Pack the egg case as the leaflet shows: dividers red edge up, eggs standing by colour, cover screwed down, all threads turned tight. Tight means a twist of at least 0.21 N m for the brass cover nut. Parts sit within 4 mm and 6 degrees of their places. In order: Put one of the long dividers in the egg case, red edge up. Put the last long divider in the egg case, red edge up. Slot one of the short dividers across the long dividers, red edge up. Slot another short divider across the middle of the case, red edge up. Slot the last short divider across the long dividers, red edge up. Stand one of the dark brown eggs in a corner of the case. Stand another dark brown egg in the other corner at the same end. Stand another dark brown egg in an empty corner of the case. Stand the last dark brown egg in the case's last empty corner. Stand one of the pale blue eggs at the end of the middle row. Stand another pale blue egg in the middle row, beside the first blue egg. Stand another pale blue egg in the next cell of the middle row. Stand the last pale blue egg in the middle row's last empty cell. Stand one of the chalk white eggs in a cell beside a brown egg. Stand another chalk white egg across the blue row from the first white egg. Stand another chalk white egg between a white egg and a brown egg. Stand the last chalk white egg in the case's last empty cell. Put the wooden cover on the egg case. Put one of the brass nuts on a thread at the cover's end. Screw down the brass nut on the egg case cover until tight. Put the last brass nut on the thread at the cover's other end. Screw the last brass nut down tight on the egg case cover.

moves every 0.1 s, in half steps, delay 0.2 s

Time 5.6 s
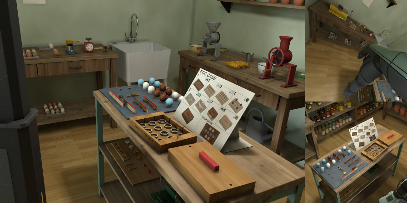C522 R289572648500600500499500600083t519487647i520625648m508552590r487549580e334572568

B538500492
B545499490
B551499490
B555499491
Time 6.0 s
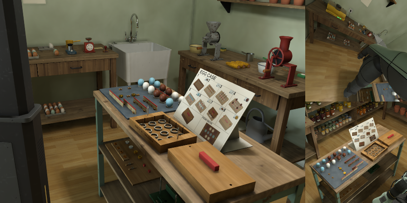C522 R292573664500600500501500600083t519487647i520625648m508552590r487549580e335572585

B558499491
B559499490
B558499491
B554500491
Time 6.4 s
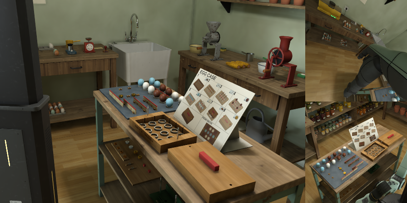C522 R298573692500600500504500600083t519487647i520625648m508552590r487549580e338572611

B550500492
B544500491
B537500492
B529500495
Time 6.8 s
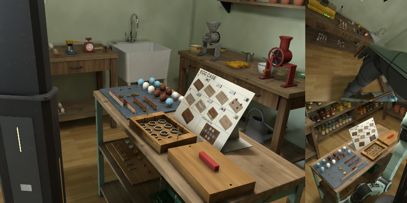C522 R304573718500600500507500600083t519487647i520625648m508552590r487549580e342572635

B519500496
B509500498
hold
hold
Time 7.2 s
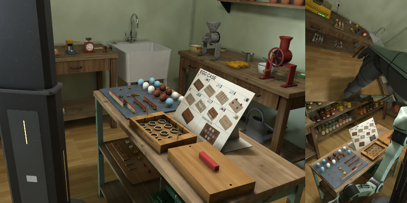C522 R307573731500600499508501600083t519487647i520625648m508552590r487549580e343572644

hold
hold
hold
hold
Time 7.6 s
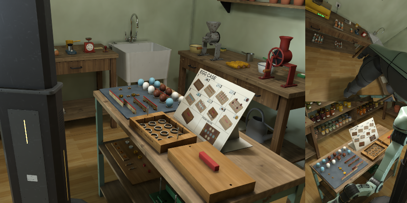C522 R307573729500600500508500600083t519487647i520625648m508552590r487549580e343572644

hold
hold
R520508492500504500500t500503501i499491502
R543522484500510500500t500506501i499487502
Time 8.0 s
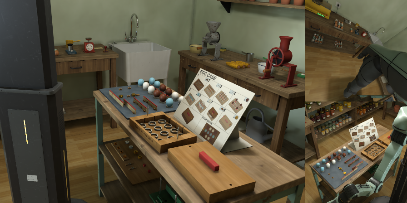C522 R307573730500600500508500600083t519487647i520625648m508552590r487549580e343572644

R563532474500516500500t500509501i500486501
R578538467500518500500t500510500i500488500
R585542463500520500500t500510500i500490500
R587542462499522498500t500510500i500490500
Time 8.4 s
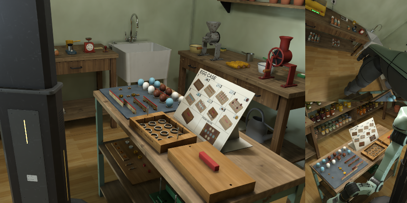C522 R317578725500600500517500599068t520495649i519610650m508552590r487549580e350579638

R587542464499522498500t500511500i500489500
R587544464497520499500t500511500i500489500
R587544464497520499500t500511500i500489500
R587544464499522498500t500511500i501489500
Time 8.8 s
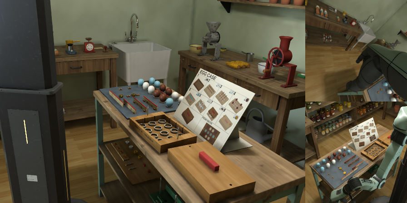C522 R339589716500600500534500594046t520509649i519595650m508552590r487549580e361588627

R587542462499522498500t500511500i501489500
R585542463500522500500t500510500i501489500
R585542465500522500500t500510500i501489500
R587544464499520498500t500510500i500495500
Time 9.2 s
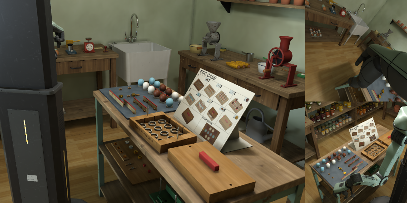C522 R356597709499600500548500588028t520521649i520584650m508552590r487549580e370594615

R587544464499520498500t500510500i500495500
R587542464499522498500i500499500
R587542462499522498500t500507498i501489497m500500499r500500499
R585544463499522498500t500501500i500499500m499500500r500499500
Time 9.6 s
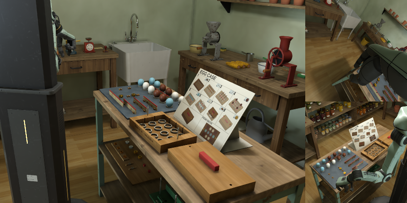C522 R376607701499600500561500579012t520533649i521576650m508552590r487549580e377597602

R585544465499520498500t500502500m500500501
R585542465499520498500t500504499i500498499m500500499
R587542462499522498500t502518495i503483494m500500497r500500497
R587542462501522497500t500501501i500502501m499500500r500501500
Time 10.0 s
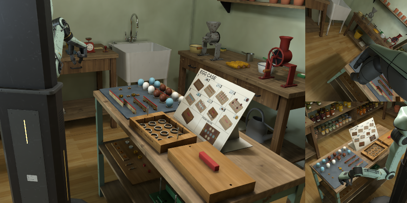C522 R395616693499600500573501568008t520536648i521573650m508552590r487548580e380598591

R585544465501522497500t500502500i500500501m500500501r500501499
R585544465499522498500t499493502i498511503r500500502
R585542465499520498500
R585542465501520497500i499505501
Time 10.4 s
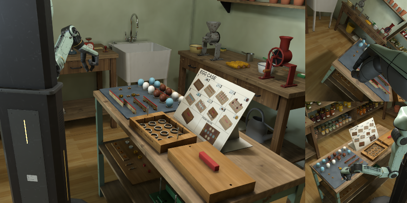C522 R414626684499600500584501555000t520543648i522568649m508552589r487549579e380598584

R587542464501522497500t500498501
R585542465499522498500
R580540469499524496500
R573540473499524496500
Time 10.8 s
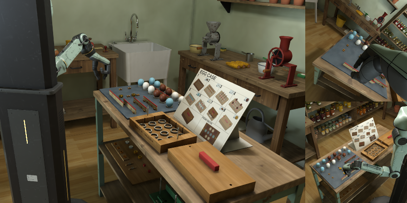C522 R433635676499600500591501541006t520539649i521574650m508553589r487548580e378598582

R556546478499516498500
R539550484
R520544492
R508532498
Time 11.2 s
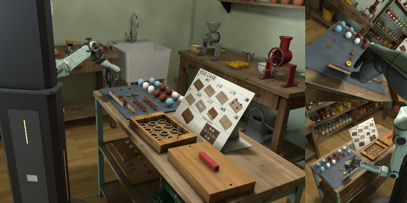C522 R448645670499600500596501528006t520538649i521574650m508553589r487548580e378598583

R501518502
hold
hold
hold
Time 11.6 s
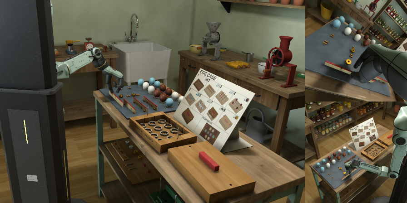C522 R450651669500600500596500528006t520538649i521574650m508553589r487548580e378598583

R501514497
R501530497
R502532499
R500526500t500503500i500498500
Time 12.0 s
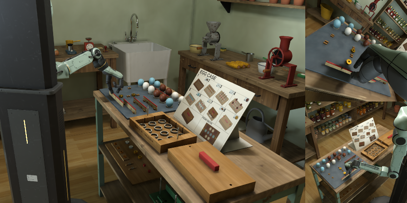C522 R450653669500600500596500528006t520538649i521574650m508553589r487548580e378598583

R500516500t500506500i501495500
R500508500t500506500
Rt500506500i501495500
Rt500505500i500495500
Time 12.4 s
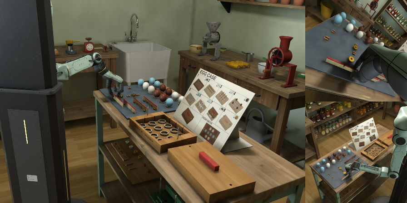C522 R450658669500600500596500528001t520542649i521571650m508553589r487548580e378598583

R500500500500498500500t500505500i500495500
Rt500503500
Rt500505498i501495498r500500499
R500498500t501510496i502490496m500500496r500500497
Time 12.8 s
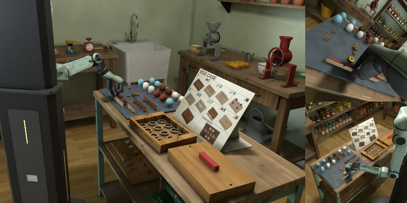C522 R450658669500600500596500529000t520546649i522567651m508553589r487548580e378598583

R500476500t501515494i502486494r500500496
R502450499i502487495m500500496
R510426493i502487495m500500496r500500496
R522416483m500500496
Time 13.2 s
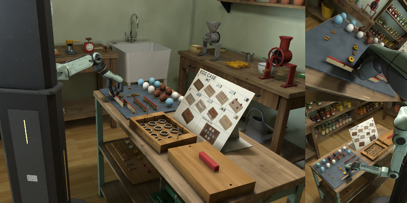C522 R450655669500600500596500529000t519548648i522565650m508553586r487548577e378598582

R548434466499500503500m500500496r500500497
R572462448495500506500t502513496m500500496r500501497
R584482440494498506500
R588494439494498506500m500500497r500501497
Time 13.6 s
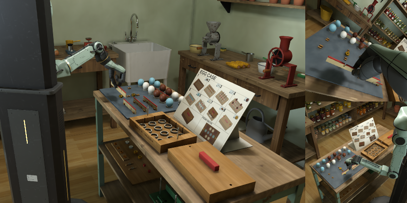C522 R457640663499600499596501529000t519548648i522566650m508553581r487548573e379598585

R587500437495500504500m500501497r500501497
R585500436495500504500
R582500433495500504500
R579500429495500504500m500500499r499502499
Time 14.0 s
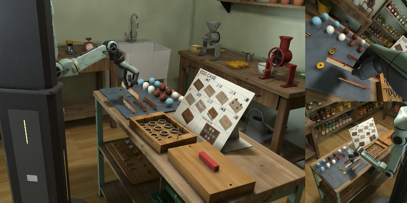C522 R477638649494600496595507530000t519548649i522565650m508553577r487550569e386598590

R575500424495498504500
R572500421495498504500
R567500418493500504500
R559498414493500504500
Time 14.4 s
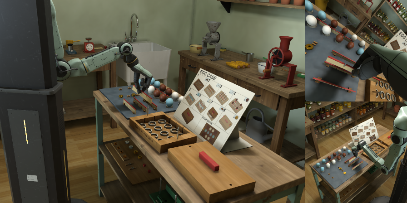C522 R494639633489599493594512531000t519548649i522565650m508554576r486552568e396597592

R556498411495498504500
R551500409495498504500
R546500406495500504500
R543498403495500504500
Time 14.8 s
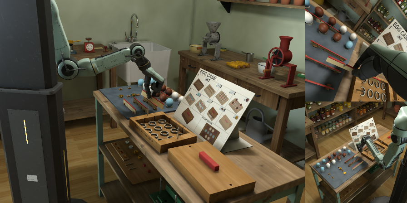C522 R507638613485598489593517531000t519548649i522566650m508554576r486552568e407595590

R541498401493500504500
R539500402493498504500
R539500404495498504500
R537504409495500504500
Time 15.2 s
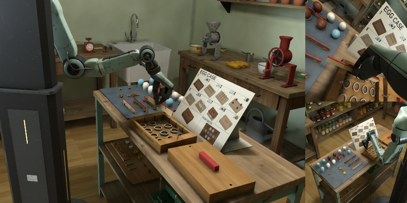C522 R516638591482597485593522531000t519548649i522566650m508554576r486552568e417592585

R527524433495500504500
R515542462
R504544486
R499534498
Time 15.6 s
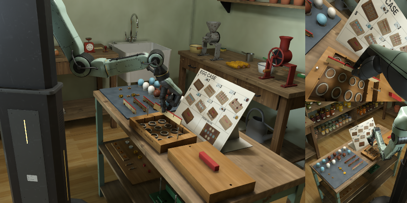C522 R523642574478596483591526531000t519548649i522566650m508554576r486552568e425588580

R499518503
hold
hold
hold
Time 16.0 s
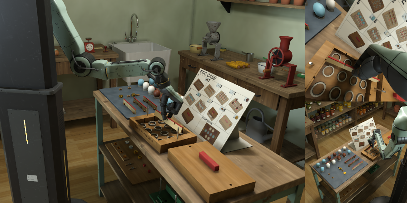C522 R523648573479596482591526531000t519548649i522566650m508554576r486552568e424588580

R498506501501500502500
R497512503
R499510503
R500506500502502499500
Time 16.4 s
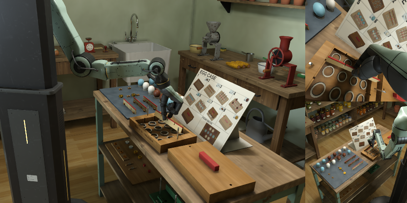C522 R523649573478596482591527531000t519548649i522566650m508554576r486552568e424588580

R502506499
R501504502501502497500
R499502504503502495500
R495502506
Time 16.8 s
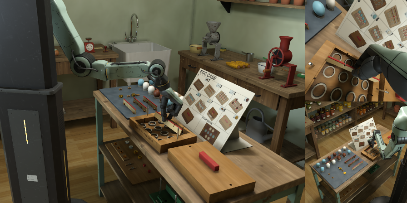C522 R523651573478596484592526530000t519548649i522565650m508554576r486552568e424588580

R497502503501500497500
R500502500504498499500t503513495
R500502500505498496500
R497502499508498491500
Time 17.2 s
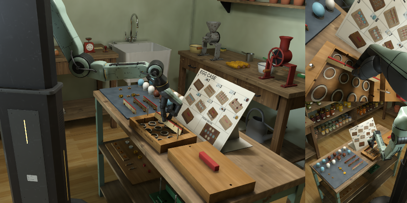C522 R523651574480597485592523530000t519548648i522566650m508554576r486552568e423589580

R495502497512498484500
R492502496512498479500
R489502493512500477500
R490504495512502479500
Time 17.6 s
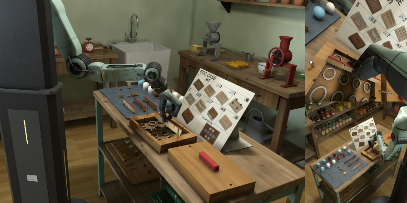C522 R523652574489599492593513533000t519548648i522565650m508554576r486552568e416592579

R492506494511500482500
R492506496508500485500
R495502497505500490500
hold
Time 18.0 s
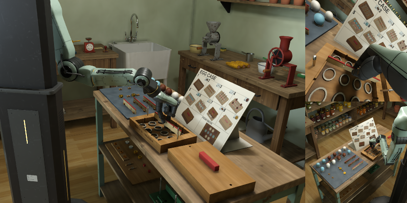C522 R521653573504600500594496533000t520548648i522566650m508554576r486552568e408594579

hold
hold
R499508498498500501500
R499514498
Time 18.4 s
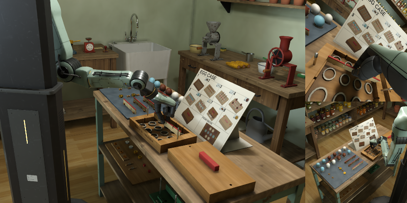C522 R521653573507600502594493533000t520548648i522566650m508554576r486552568e407595579

R499514498
R500514500
R500514500
R498512501
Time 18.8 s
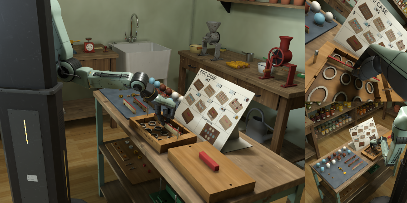C522 R521655572507600501594493533000t520548648i522566650m508554576r486552568e407594579

R498510501
R500510500t502510497i502490496
R500504500t501503499i501496499
Rt500499500i500501500
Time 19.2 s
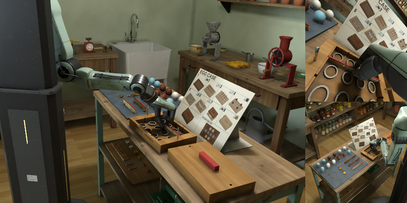C522 R521658573507600501594493533000t520548648i522566650m508554576r486552568e408594579

hold
Rt500499500
Rt500498500i500501500
Rt500496500i499503499
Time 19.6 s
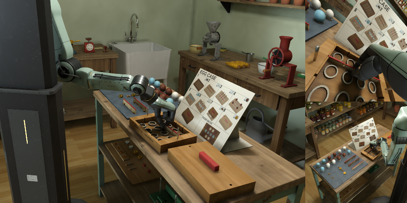C522 R521658573507600501594493533000t520548648i522568650m508554576r486552568e408594579

Rt500490501i499507500m500499503r500499503
R500492500t500488501i499508500m500500505r500499506
R498470501t500487501i499505500m500497507r500499506
R498448507t500494501i500501500m500499508r500499506
R499432530t500501500i500499500m500501505r501498505
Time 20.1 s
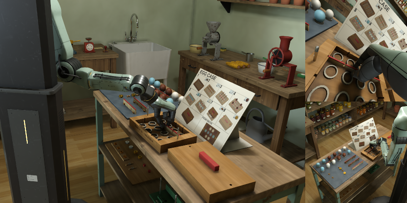C522 R521657573507600501594493533006t520539648i521574650m508553580r486551572e407595579

R499434559m500501505r501498505
R501460585500500500500t500503500
R501486602502502499500m500500503
R498498607
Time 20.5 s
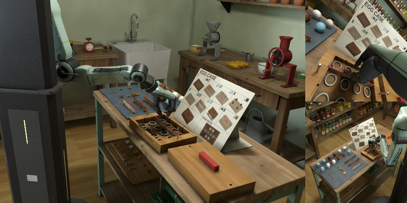C522 R521643584507600501594493533006t519538649i521574650m508552588r487548579e405595582

R498500607502500499500
R499500605503500497500
R497500606
R498500607
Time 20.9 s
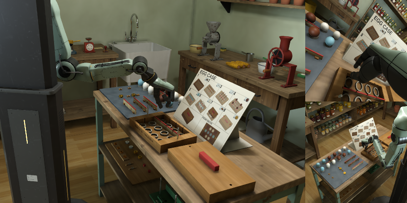C522 R521643605508600501594492532006t520539649i521574650m508553589r487548579e404596587

R498498607
R498500607504500499500
R497500606
R499500605
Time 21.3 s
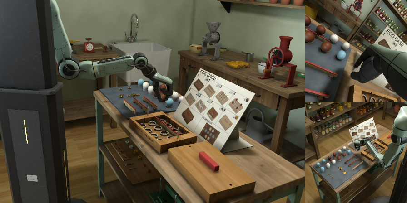C522 R521643629509600502594491532006t520539649i521574650m508553589r487548579e406595593

R500498607503500497500
R498498607
R495500606
R497498606502500499500
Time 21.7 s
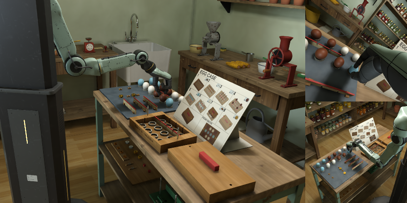C522 R520643653510599503594490531006t520539649i521574650m508553589r487548579e411592601

R499498605504500499500
R499500605
R497504599
R497518578
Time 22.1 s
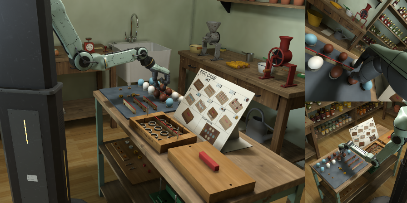C522 R520643677510599505594489531006t520539649i521574650m508553589r487548579e418587613

R498532555502500499500
R500534527
R500528508
hold
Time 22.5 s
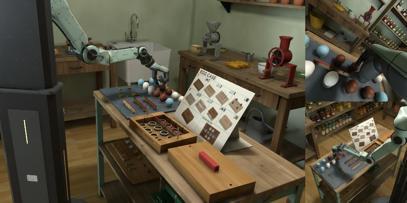C522 R520648693510599505594489531006t520539649i521574650m508553589r487548579e422582621

hold
R499500498
hold
R499506498
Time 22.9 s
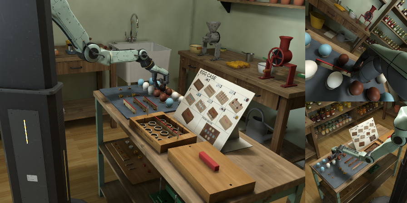C522 R520651693510599506594488531006t520539649i521574650m508553589r487548579e422582622

R499520498
R499530496
R499530498
R498524501t500502500i500499500
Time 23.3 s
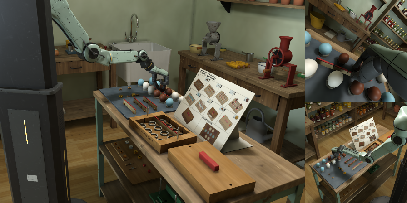C522 R520654693510599505594489531006t520539649i521574650m508553589r487548579e423582622

R498514501t500505500i500496500
R500508500
Rt500505500i501496500
Rt500505500i501496500
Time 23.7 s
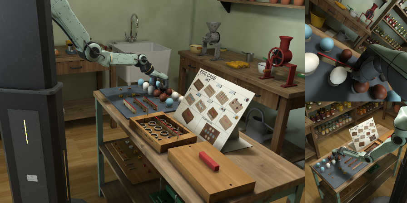C522 R520658693510599506594488531000t520542649i521571650m508553589r487548579e424581623

Rt500505500i501496500
Rt500505500i500496500
Rt500501500i500499500
Rt500505498i500495498m500500499r500500499
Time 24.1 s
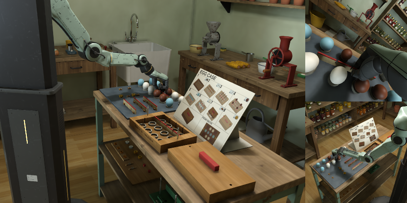C522 R520659693510599506594488531000t520547649i522568650m508553589r487548579e424581623

R500492500t501510496i502490496m500500496r500500497
R500470500t501514495i502487495r500500496
R499444498m500500496
R500418494m500500496r500500497
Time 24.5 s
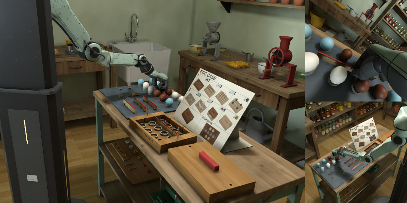C522 R520657693510599505594489531000t520548648i522566650m508553587r487548577e423582622

R499404484m500500496r500500497
R499404465m500500496r500500497
R499416444m500500496r500500497
R498436421497500505500r500501497
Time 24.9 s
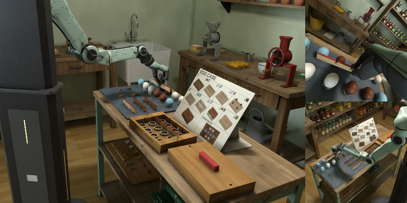C522 R520639690511599506594488531000t519548648i522566650m508553582r487548573e419585617

R498458406495500510500m500500497r500501497
R499478398493500513500
R498492394493500513500m500501497r499501498
R498498392495498512500
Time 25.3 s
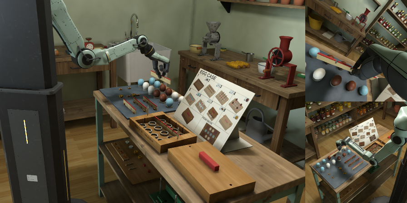C522 R519626669506600503595493531000t519548648i522566650m508553577r487549569e417589609

R498500392495500510500
R498500392495500510500r500502499
R498500392495500510500
R498502392495500510500
